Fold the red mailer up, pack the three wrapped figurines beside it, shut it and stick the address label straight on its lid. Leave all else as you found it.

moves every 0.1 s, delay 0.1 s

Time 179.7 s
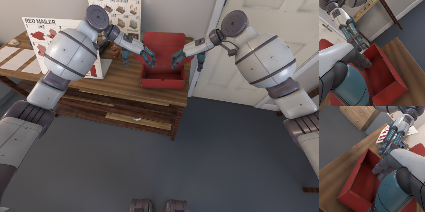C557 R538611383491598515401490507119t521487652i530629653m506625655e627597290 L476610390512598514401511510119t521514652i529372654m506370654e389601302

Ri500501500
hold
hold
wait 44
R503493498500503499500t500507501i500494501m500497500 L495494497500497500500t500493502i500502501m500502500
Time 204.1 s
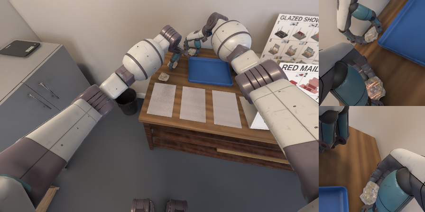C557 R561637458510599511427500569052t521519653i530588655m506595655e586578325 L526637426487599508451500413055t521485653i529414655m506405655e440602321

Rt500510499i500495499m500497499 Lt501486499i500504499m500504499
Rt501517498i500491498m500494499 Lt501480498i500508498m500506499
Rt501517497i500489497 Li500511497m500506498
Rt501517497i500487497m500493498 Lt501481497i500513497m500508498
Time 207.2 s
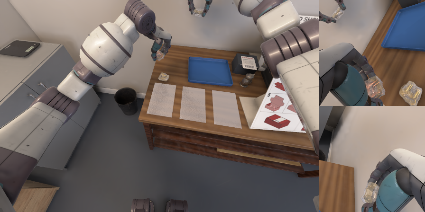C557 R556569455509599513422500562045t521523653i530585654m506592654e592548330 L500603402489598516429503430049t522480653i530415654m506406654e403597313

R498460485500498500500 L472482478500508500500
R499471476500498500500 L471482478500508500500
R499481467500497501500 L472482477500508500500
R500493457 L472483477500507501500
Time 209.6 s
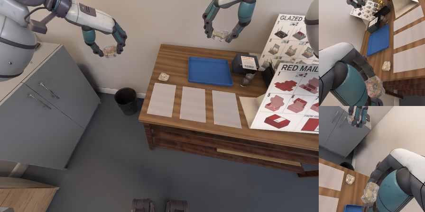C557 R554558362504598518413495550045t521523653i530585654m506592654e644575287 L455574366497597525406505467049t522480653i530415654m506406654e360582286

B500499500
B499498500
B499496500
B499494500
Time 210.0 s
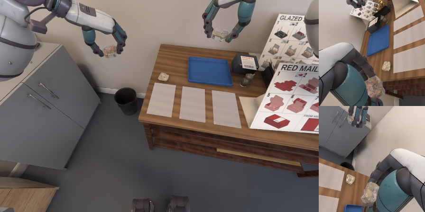C557 R554558362504598517413495550045t521523653i530585654m506592654e644575287 L455574366497597525406505467049t522480653i530415654m506406654e360582286

B498492500
B498491500
B498490500
B497488500
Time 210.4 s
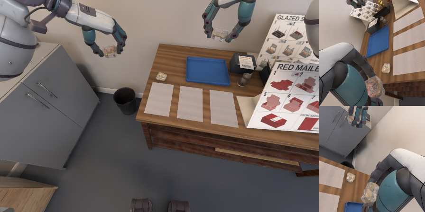C557 R554558362504598517413495550045t521523653i530585654m506592654e644575287 L455574366497597525406505467049t522480653i530415654m506406654e360582286

B497486500
B496485500
B496483500
B496481500
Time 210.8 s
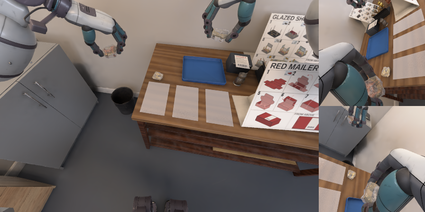C557 R554558362504598517413495550045t521523653i530585654m506592654e644575287 L455574366497597525406505467049t522480653i530415654m506406654e360582286

B495480500
B495479500
B495478499
B494476499
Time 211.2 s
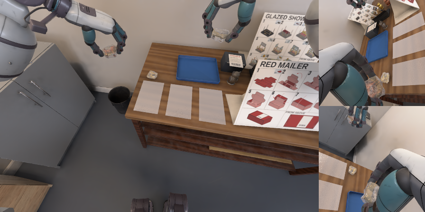C557 R554558362504598517413495550045t521523653i530585654m506592654e644575287 L455574366497597525406505467049t522480653i530415654m506406654e360582286

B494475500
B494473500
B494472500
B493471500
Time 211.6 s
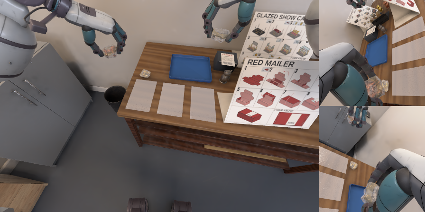C557 R554558362504598517413495550045t521523653i530585654m506592654e644575287 L455574366497597525406505467049t522480653i530415654m506406654e360582286

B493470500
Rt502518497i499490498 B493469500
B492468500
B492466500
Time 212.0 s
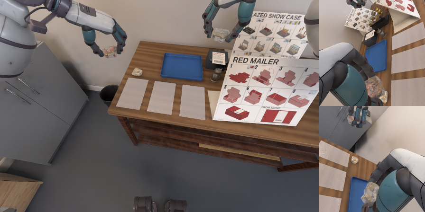C557 R554558362504598517413495550045t522523653i529586654m506592654e644575287 L455574366497597525406505467041t522475653i530418654m506409654e360582286

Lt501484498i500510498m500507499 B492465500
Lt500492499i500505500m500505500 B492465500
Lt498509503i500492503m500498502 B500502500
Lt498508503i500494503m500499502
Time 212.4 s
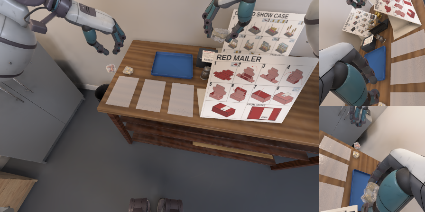C556 R553558363503598518413494550045t522523653i529586654m506592654e639575288 L454573366495597525406504467019t523461651i530428653m506416653e355583288

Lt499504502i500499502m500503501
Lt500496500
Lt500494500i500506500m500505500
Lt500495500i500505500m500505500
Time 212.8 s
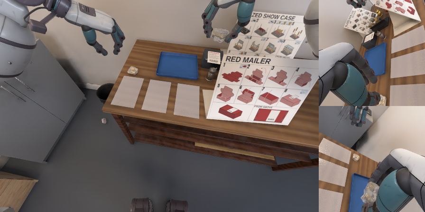C557 R554558362505598517413496550045t522523653i529586654m506592654e645574287 L455574366497597525406506467021t522464653i530427655m506419654e361582286

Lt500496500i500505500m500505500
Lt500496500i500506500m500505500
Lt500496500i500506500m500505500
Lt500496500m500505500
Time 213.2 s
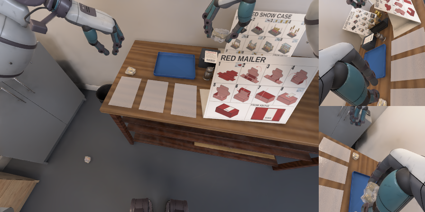C557 R554558362504598517413495550045t522523653i529586654m506592654e645575287 L455574366497597525406505467009t522459653i530433655m506425655e361582286

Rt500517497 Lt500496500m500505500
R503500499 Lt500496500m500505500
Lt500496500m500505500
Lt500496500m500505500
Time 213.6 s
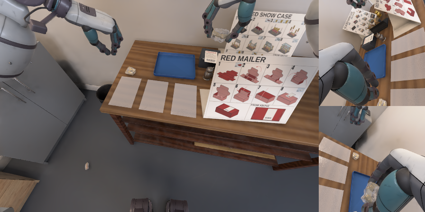C556 R554558362504598517413495550045t521523653i529586654m506592654e643575287 L455573366497597525406505467000t522454653i530435655m506431655e359582286

Lt499496500m500505500
L500500500t499499500i500497500m500499500
R503500498 L498501498500499500500t500504500i500490501m500494500
R505500496500501500500 L493502496t500508500i500494499m500490500
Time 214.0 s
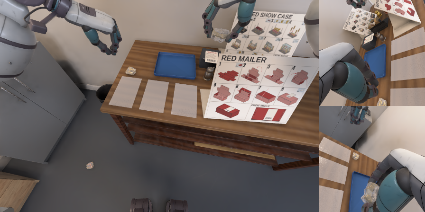C557 R554558362504598517413495550045t521523653i529586654m506592654e644575287 L455574365497597525406505467000t521453653i530432655m506432655e359582286

R509499492500502501500 L486504492500498500500t500510500i500489500m500489500
R514499488501503501500 L480507488500496500500t500511500i500489499m500489500
R520499484501504501500 L473509484499494500500t500511500i500487500m500489500
R524499480501505501500 L468511481499493499500t500512500i500488500m500489500
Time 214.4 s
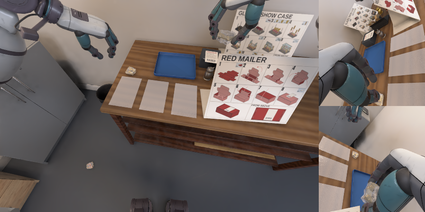C557 R560558357504598518416493553045t521523653i529586654m506592654e650574279 L446577361495597524408505462026t521465653i530419654m506418655e352581275

R527499479501505501500 L465512479499493499500t500512500i500489500m500489500
R527499479501505501500 L464513478499493500500t500512500i500489500m500489500
R525499480500505501500 L466512481499493500500t500512500i500489500m500489500
R519500485500504501500 L474510486499495500500t500512500i500489500m500489500
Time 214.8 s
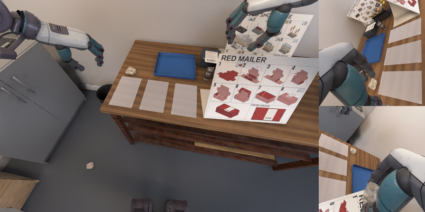C556 R571558349503598520420491560045t521523653i529586654m506592654e660571263 L431582352494597523413506452055t521479653i530405655m506404655e339572254

R514500490500503501500 L481507490499497500500t500511500i500489500m500489500
R512500493500503501500 L484506492499497500500t500511500i500489500m500489500
R511500492 L485506492499497500500t500511500i500489500m500489500e487465475
R510500491500502500500 L484506491499497500500t500510500i500491500m500491500e484444471
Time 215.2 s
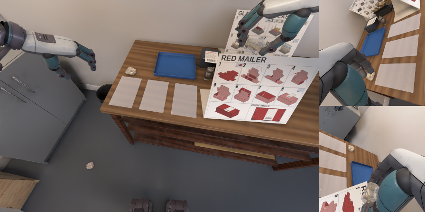C557 R576558344502598520423489563045t521523653i529586654m506592654e664569253 L423585348493597522415506448082t521493653i530391655m506391655e333560241

R511499491500502500500 L486505491499497500500e487426475
R510500492500502500500 L490504492
R508500494500502500500 L491503494500498500500
R507501495 L490504495500498500500
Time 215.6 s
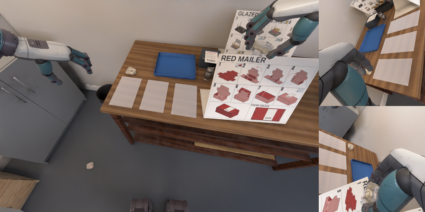C556 R581558341503598520425489565045t521523653i529586654m506592654e667565246 L418587345492598521417505445094t521500653i530385655m506385655e330526233

R507500495500501500500 L489503495500498499500
R506499495500502501500 L489503495500498499500
R506499494 L489503494500498500500
R507500494501501500500 L490504494500498500500
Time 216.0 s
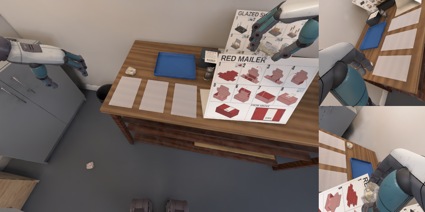C557 R584558339502598520426488567045t521523653i529586654m506592654e669562240 L414588342492598521419506442094t521500653i530385655m506385655e332511228

R507500495501501500500e503500488 L491503495499498500500
R507500495500502500500e501504492 L491503495499498500500
R510500492500502500500e499510491 L486506492499497500500
R516499487500503501500e496523487 L477508487500495500500
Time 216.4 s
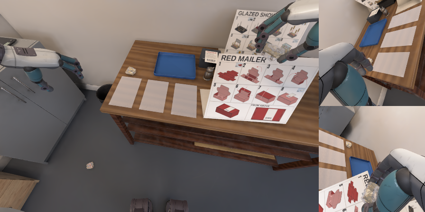C557 R587557336503598521428487568045t521523653i529586654m506592654e670564234 L409590339492598519421505439094t521500653i530385655m506385655e333504224

R520499483500504501500e492537490 L472509483500494500500
R524499480501505501500e488542490 L468510481499494500500
R529500477501506501500e487542485 L462513478499493499500
R532500475500507501500e489533477 L456516476499491499500
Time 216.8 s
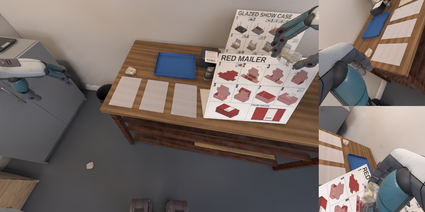C557 R597557327501597523434483573045t521523653i529586654m506592654e664582229 L394595331491598519427506432094t521500653i530385655m506385655e337493213

R533499473500507501500e490527476 L456519475498490500500
R534498472500507501500e488527479 L459522476498490500500
R534500473500507501500 L463527478498491500500
R534500474500507500500 L467531482499490500500
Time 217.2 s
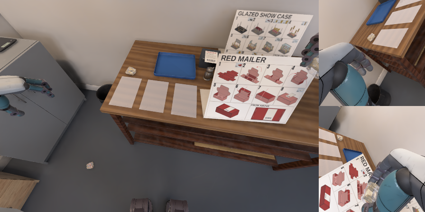C556 R612557316500597525442480579045t521523653i529586654m506592654e658596220 L376605321490598515438506422094t521500653i530385655m506385655e339491203

R534500474500507500500 L471537485499490500500
R532499475500507501500e490516484 L476539487498490500500e502490521
R528500478500506501500e495507478 L482538490499491500500
R525500481500505500500e498502477 L486536492499492501500
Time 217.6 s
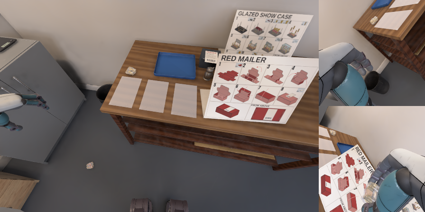C557 R626557305501597526450478584045t521523653i529586654m506592654e653604212 L366621316489599513450506414094t521500653i530385655m506385655e339490209

R526499480500505501500e497502477 L487539493499492500500e501491545
R529499478501506501500e495504477 L486545492499491500500e497504544
R530499476501507501500e495502471 L484549492499490500500e494515539
R531499474501507501500e495500470 L484551491499489500500e492524533
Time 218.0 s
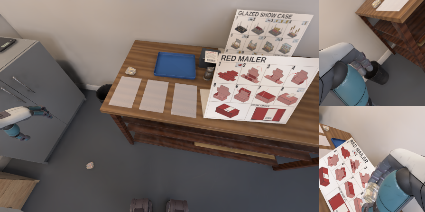C557 R638556295501596528458475588045t521523653i529586654m506592654e651605201 L359640312488599509462504408094t521500653i530385655m506385655e337491226

R531499475501506501500e496497468 L484551491500489500500
R529499477500506501500e496498473 L484552491500489500500
R525499480500505501500e495501484 L484552492499489499500
R520500484500504501500e495502488 L484552492499489500500
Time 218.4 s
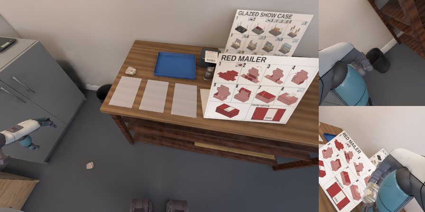C556 R650556285502596529467473590045t521523653i529586654m506592654e648605191 L352662309489599507478504403094t521500653i530385655m506385655e332508233

R516500488500504501500e497498484 L485553492499489500500
R511499491e500493483 L485552492500489500500
R507499494500501500500e500495488 L485552491500489500500
L485552492499489500500
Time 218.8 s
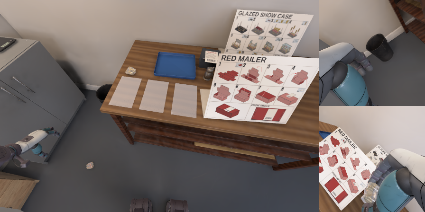C556 R656556281502596529470472591045t521523653i529586654m506592654e648604184 L345685305489599504495503400094t521500653i530385655m506385655e329530232

L485552493499490499500
L485552493500490499500
L485552492500489500500
L485552492500489500500
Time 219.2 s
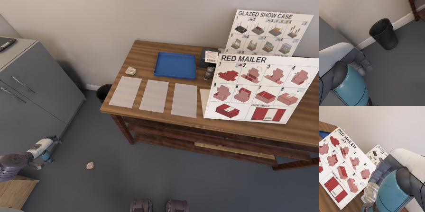C557 R656556281502596529470472591045t521523653i529586654m506592654e648604184 L338709301490600500511501401094t521500653i530385655m506385655e330553227

L486550494500490500500
L487545495500491500500
L489539496500492500500
L491531497500493500500e509529501
